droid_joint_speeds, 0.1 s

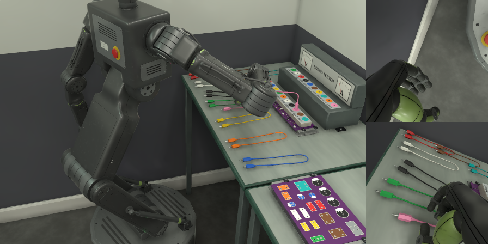R joints 42 60 -64 107 85 -47 -12, 400 -177 841, -19 15 -97, 63 78 0, 12, tips 17 28 106, 17 66 108, 6 43 74, -10 40 66, -22 39 60. L joints -33 11 -1 43 10 -28 37, -161 304 439, -69 -32 -65, -40 -58 71, 36, tips 15 -21 124, 21 -72 126, 4 -73 125, -12 -73 122, -27 -75 109. Torso joints 448. Base. Camera -649 -1121 1668, 52 65 -55, 77 -63 -1

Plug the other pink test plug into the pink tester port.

[-0.02, -0.03, -0.01, -0.04, 0.05, -0.01, -0.05, 0.88, 0.000, 0.000, 0.000, 0.000, 0.000, 0.000, 0.000, 0.000, 0.000, 0.000, 0.000, 0.000, 0.000, 0.000, 0.000, 0.00, 0.00, 0.00, 0.00, 0.00, 0.00, 0.00, 0.62, 0.000, 0.000, 0.000, 0.000, 0.000, 0.000, 0.000, 0.000, 0.000, 0.000, 0.000, 0.000, 0.000, 0.000, 0.000, 0.000, 0.000, 0.000, 0.00]
